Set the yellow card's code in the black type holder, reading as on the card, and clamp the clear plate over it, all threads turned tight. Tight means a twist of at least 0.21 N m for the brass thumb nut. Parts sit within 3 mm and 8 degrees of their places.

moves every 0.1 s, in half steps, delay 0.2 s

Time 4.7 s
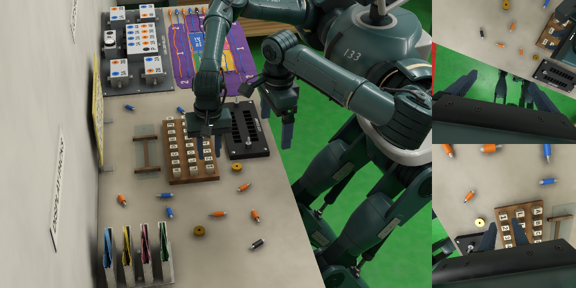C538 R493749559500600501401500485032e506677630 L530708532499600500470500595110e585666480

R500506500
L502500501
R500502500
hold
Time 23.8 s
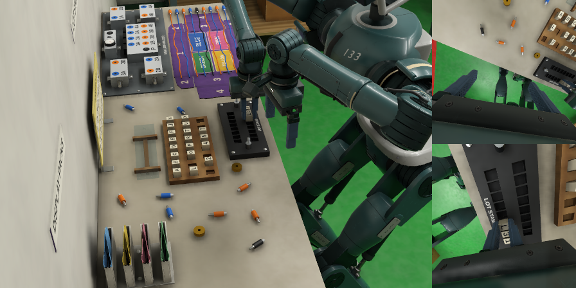C538 R522760615500600501401501488019e508675683 L532708533499600500470500595110e586666480

hold
R500502500500498500513
hold
R500502500500500500500
hold
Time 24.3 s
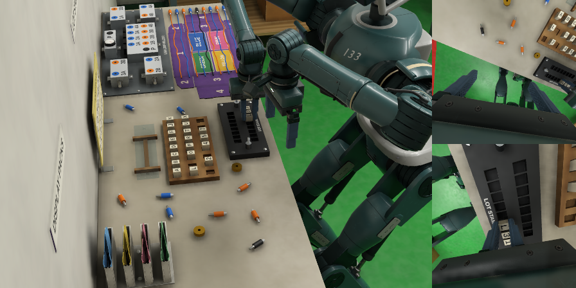C538 R522760615500600501401501487032e508675682 L532708533499600500470500595110e586666480

R500490500
R500470500
R486454497
R463446493
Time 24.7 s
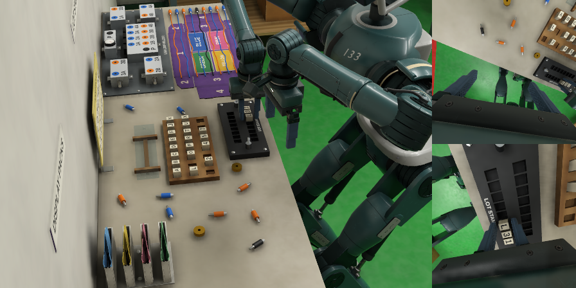C538 R521757615500600501401501488032e509674683 L532708533499600500470500595110e586666480

R435454488e509484504
R414478485e497496492
R401496483e489506481
R397502483
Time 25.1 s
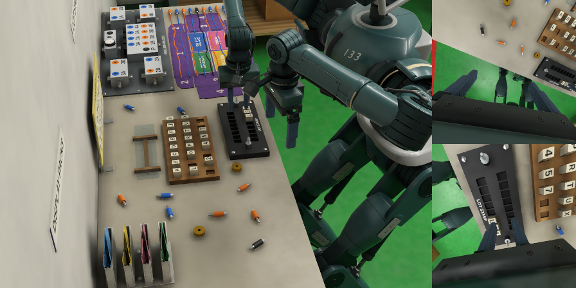C538 R506748612501600500401501488032e510671684 L532708533499600500470500595110e586666480

R398500481
R400500482
R411514486501500503500
R430536488
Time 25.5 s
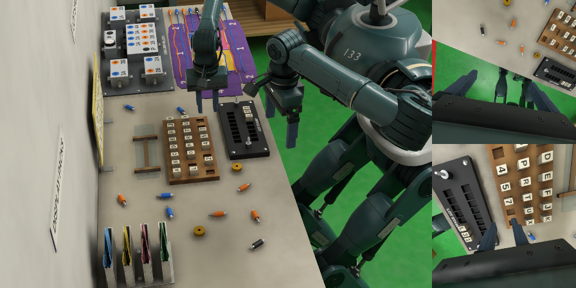C538 R486748608501600501401501488032e507674678 L532708533499600500470500595110e586666480

R455546492
R480544495
R496534498
R500522500
